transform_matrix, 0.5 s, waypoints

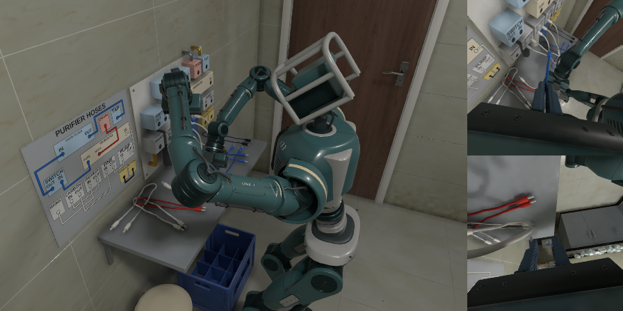R 385 68 971, -5 66 -75, -100 -9 -1, 28. L 429 97 1249, 21 -57 -79, -94 -35 0, 5. Base. Camera -62 956 1763, 30 -78 -56, -93 -37 1
right matrix: 0.073 -0.996 -0.053 0.385 -0.746 -0.090 0.660 0.068 -0.662 -0.009 -0.750 0.971; gripper: 0.028
left matrix: 0.273 -0.939 0.211 0.429 -0.746 -0.345 -0.569 0.097 0.607 -0.002 -0.795 1.249; gripper: 0.005
base: 0.000 0.000 0.000

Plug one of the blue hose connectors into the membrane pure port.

right matrix: 0.075 -0.994 -0.077 0.381 -0.740 -0.108 0.664 0.076 -0.668 0.007 -0.744 0.967
left matrix: 0.273 -0.939 0.212 0.429 -0.745 -0.345 -0.571 0.099 0.609 -0.002 -0.793 1.250; gripper: 0.000
base: 0.000 0.000 0.001
